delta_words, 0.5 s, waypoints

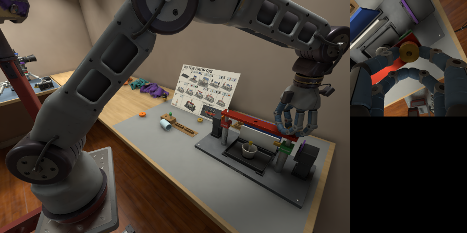R 342 318 411, 0 100 1, 15 1 -99, 25, tips 18 -19 147, 18 22 146, -18 5 141, -18 -6 141. Base. Camera 1291, -3 52 86, 100 6 0

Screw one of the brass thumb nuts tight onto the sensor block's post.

R right 11 up 1 away 17 cw 69 close 13t500502499i500496499m500499499r500501499 B500500500
